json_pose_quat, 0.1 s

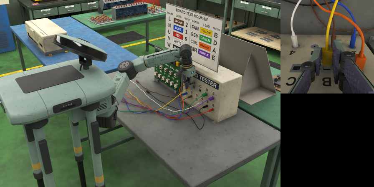R 823 15 1014, 19 0 -98, 0 100 0, 16. Base. Camera -327 -1225 1900, 47 74 -49, 84 -54 -2
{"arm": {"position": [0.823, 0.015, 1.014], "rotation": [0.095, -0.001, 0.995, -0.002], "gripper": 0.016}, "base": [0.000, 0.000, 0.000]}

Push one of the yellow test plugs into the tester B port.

{"arm": {"position": [0.832, 0.014, 1.014], "rotation": [0.099, -0.001, 0.995, 0.000], "gripper": 0.000}}
